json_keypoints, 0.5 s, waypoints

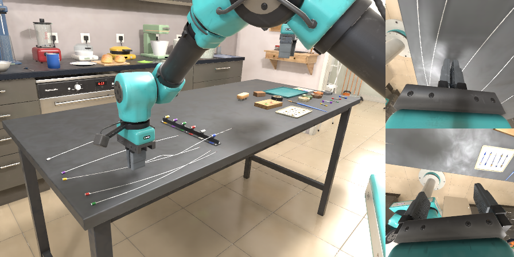R 480 -453 1133, 0 0 -100, 0 -100 0, 94. L 713 163 883, 1 -1 -100, 94 -33 1, 5. Camera 308 658 1215, 42 -84 -35, -89 -46 4
{"right": {"points": [480.3, -453.5, 1253.2, 480.4, -396.4, 1133.2, 480.4, -510.4, 1133.2]}, "left": {"points": [711.4, 164.0, 1002.6, 724.2, 159.3, 882.8, 700.9, 167.4, 882.5]}}

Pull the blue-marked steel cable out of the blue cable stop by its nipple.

{"right": {"points": [480.3, -453.5, 1253.2, 480.3, -396.5, 1133.2, 480.3, -510.5, 1133.2]}, "left": {"points": [750.4, 270.1, 1001.1, 761.2, 266.5, 881.2, 742.3, 273.1, 881.0]}}
